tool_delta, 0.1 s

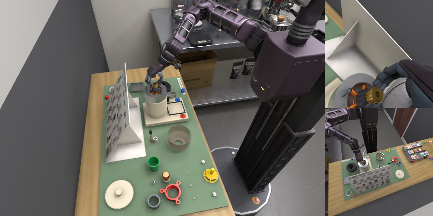R -48 626 754, 0 100 1, -96 0 -26, 30, tips 12 18 105, 20 60 105, 5 60 106, -8 34 52, -18 33 47. Base. Camera 1665, -2 73 69, 100 2 0

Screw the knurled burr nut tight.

R500500501500501456500t500499500i500500500m500500500r500501501l500500501 B500500500
